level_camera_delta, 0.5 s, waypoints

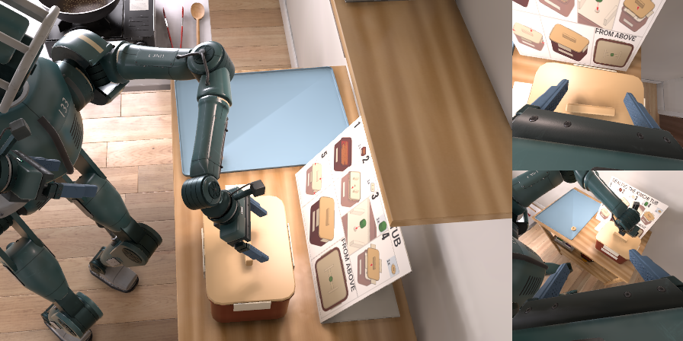R -295 893 587, 63 67 39, 71 -30 -63, 110. L 58 1143 615, 60 80 0, 2 -1 -100, 102. Base. Camera 1340, 3 82 56, 100 -4 0

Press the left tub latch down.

R500500500500500500500 L487517606457475522500 B500500500
